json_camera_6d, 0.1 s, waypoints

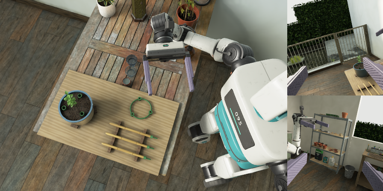R 91 -20 826, 11 95 -30, -99 9 -6, 128. L 250 358 629, -90 -36 26, 44 -79 43, 128. Base. Camera 1285, 0 -37 -93
{"right": {"position": [0.091, -0.020, 0.826], "rotation": [0.030, -0.306, -0.952, -0.994, 0.094, -0.062], "gripper": 0.128}, "left": {"position": [0.250, 0.358, 0.629], "rotation": [-0.052, -0.498, -0.866, 0.436, -0.791, 0.429], "gripper": 0.128}, "base": [0.000, 0.000, 0.000]}

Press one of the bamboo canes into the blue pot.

{"right": {"position": [0.090, -0.013, 0.832], "rotation": [0.031, -0.306, -0.952, -0.994, 0.094, -0.062], "gripper": 0.115}, "left": {"position": [0.251, 0.359, 0.629], "rotation": [-0.052, -0.498, -0.866, 0.436, -0.791, 0.429], "gripper": 0.128}, "base": [0.000, 0.000, 0.000]}
